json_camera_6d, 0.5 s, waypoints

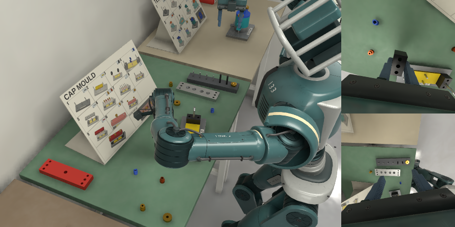R 242 -371 1509, 0 74 68, 99 11 -11, 70. L -26 103 1295, -1 73 68, 24 -66 71, 29. Base. Camera 1046, 1 -74 -68
{"right": {"position": [0.242, -0.371, 1.509], "rotation": [0.154, -0.667, 0.729, 0.988, 0.107, -0.111], "gripper": 0.070}, "left": {"position": [-0.026, 0.103, 1.295], "rotation": [-0.970, -0.172, 0.170, 0.242, -0.660, 0.712], "gripper": 0.029}, "base": [0.000, 0.000, 0.000]}

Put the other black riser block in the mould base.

{"right": {"position": [0.242, -0.371, 1.509], "rotation": [0.154, -0.668, 0.728, 0.988, 0.107, -0.110], "gripper": 0.070}, "left": {"position": [0.062, 0.056, 1.286], "rotation": [-0.987, -0.113, 0.115, 0.162, -0.668, 0.726], "gripper": 0.001}, "base": [0.000, 0.000, 0.000]}
